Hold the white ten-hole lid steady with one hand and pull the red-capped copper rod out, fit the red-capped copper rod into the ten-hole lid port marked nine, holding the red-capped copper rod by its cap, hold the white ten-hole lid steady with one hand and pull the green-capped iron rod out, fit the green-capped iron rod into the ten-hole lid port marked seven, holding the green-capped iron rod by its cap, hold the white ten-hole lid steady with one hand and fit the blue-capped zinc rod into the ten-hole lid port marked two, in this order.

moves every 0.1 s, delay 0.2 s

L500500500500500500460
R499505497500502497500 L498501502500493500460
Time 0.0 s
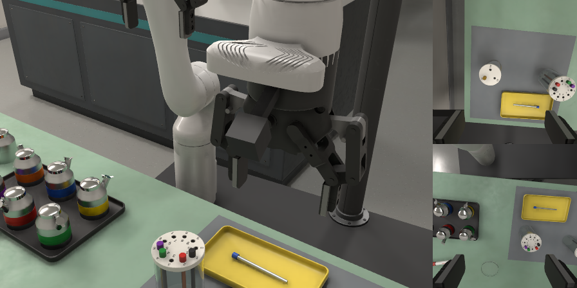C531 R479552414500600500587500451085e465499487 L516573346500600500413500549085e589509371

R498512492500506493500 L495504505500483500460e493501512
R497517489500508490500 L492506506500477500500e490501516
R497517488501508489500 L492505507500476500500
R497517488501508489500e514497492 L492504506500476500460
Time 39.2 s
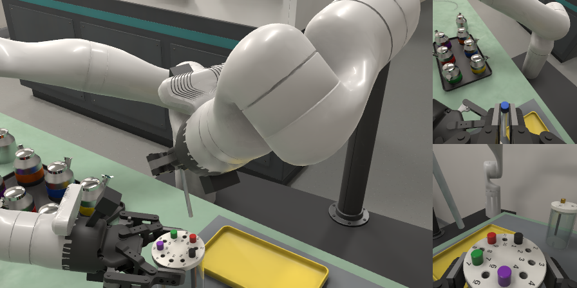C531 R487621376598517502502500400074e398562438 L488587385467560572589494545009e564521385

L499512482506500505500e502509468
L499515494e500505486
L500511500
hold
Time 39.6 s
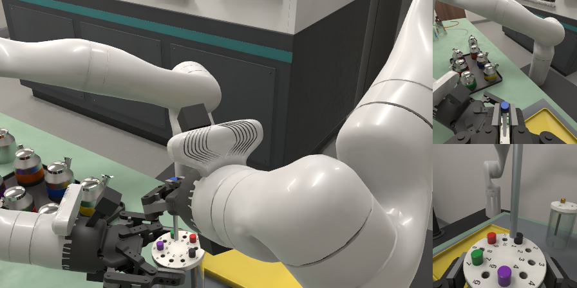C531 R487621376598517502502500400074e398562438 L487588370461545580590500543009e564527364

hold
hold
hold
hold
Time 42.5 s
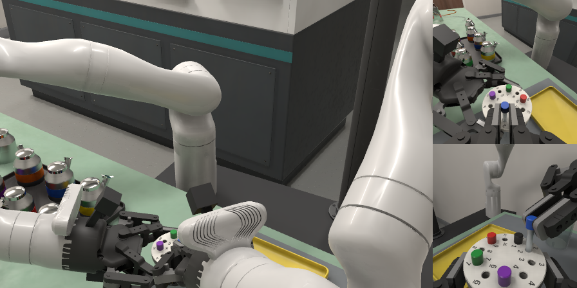C531 R487621376598517502502500400074e398562437 L489610367462547580590500543009e560534359

hold
L500503500
L500503500500500500510
L500503500500500500508e497502503
hold
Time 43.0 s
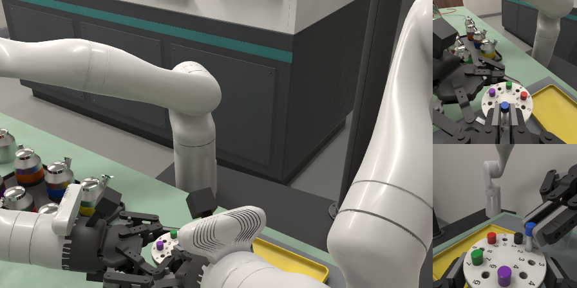C531 R487621376598517502502500400074e398562437 L489611367462547579590500543009e559534359

hold
hold
hold
L500497500
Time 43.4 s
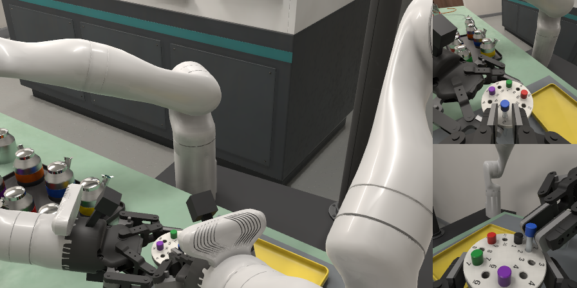C531 R487621376598517502502500400074e398562437 L489612367462547579590500543017e558535359

L500492500
L499485500
L498484503
L498488505
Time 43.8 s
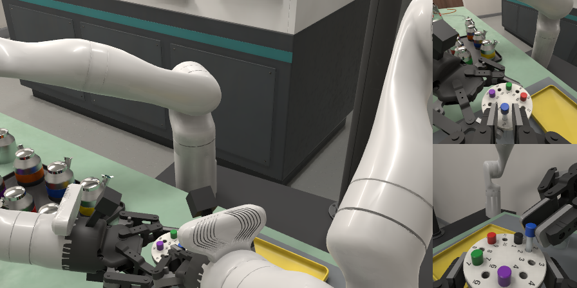C531 R487621376598517502502500400074e398562437 L489610367462547580590500543017e559535360

L498494505
hold
hold
L500500500500500500483
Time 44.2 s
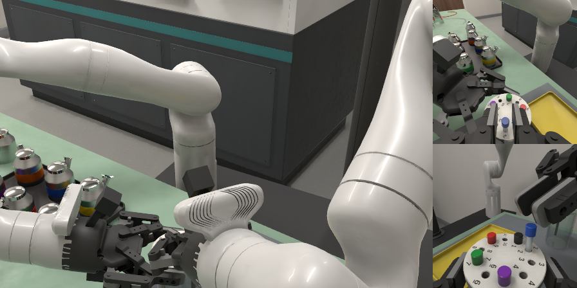C531 R487621376598517502502500400074e398562437 L488605369462547579590500543017e560532361

hold
hold
hold
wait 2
L500501500
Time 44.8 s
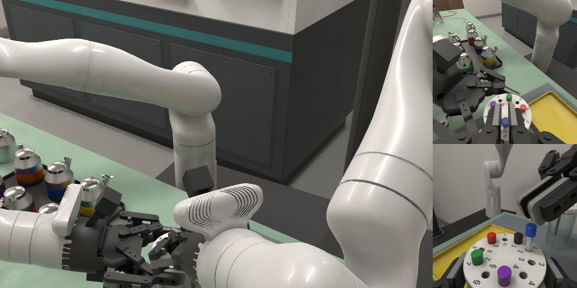C531 R487621376598517502502500400074e398562437 L488605369462547579590500543001e560532361

L500506500
L500511500
L500513500
L500514500
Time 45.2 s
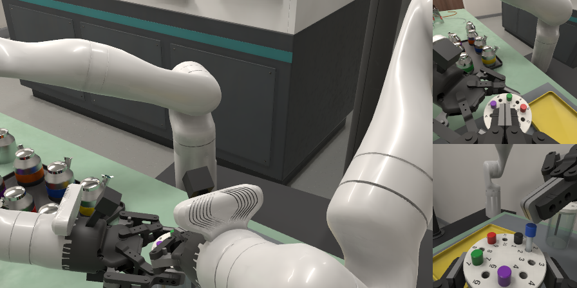C531 R487621376598517502502500400074e398562437 L488606369462547579590500543000e560532361

L500514500
L501511500
hold
hold
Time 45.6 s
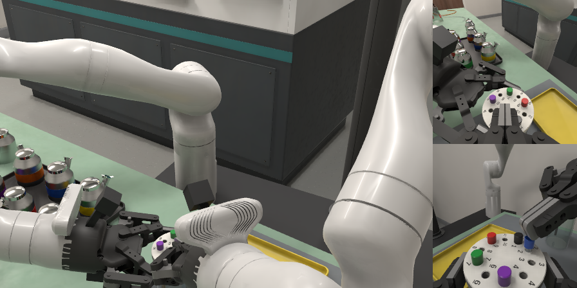C531 R487621376598517502502500400074e398562437 L488610369462547580590501543000e559534360

L500504500
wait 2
R500500500500500500511 L502490497499500499540
L503475493499500499540e507491503
L507461483500500500540e513488498
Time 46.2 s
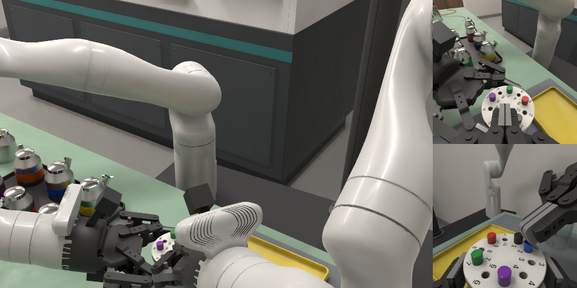C531 R487621376598517502502500400074e398562437 L488611369462547580590500543000e559534360

L511460475500500500540
L513462471500500500540e520491481
L510467478500500500540e521492479
L505482488501500500540
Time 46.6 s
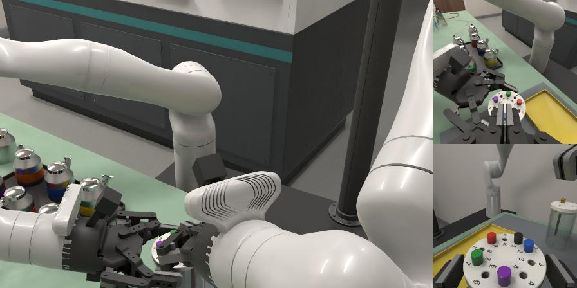C531 R487621376598517502502500400085e398562437 L492595360462548579590500544007e564530358

R500499500 L502494496501500500540
R498491500 L500500500500500500540
R494482500 L500500501500500500539
R488473500e505483508
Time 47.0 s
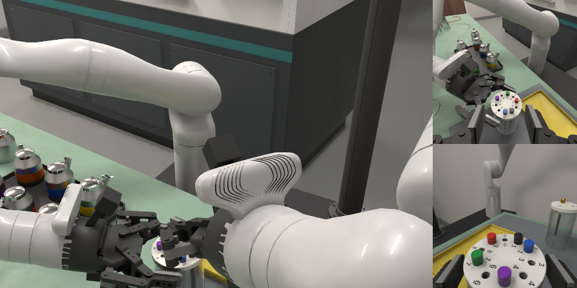C531 R487621376598517502502500400085e398561438 L494588356462548579590500544047e570528353

R482467500e506480510
R477464500e505482511
R473466500e504487510
R475471500e503491507
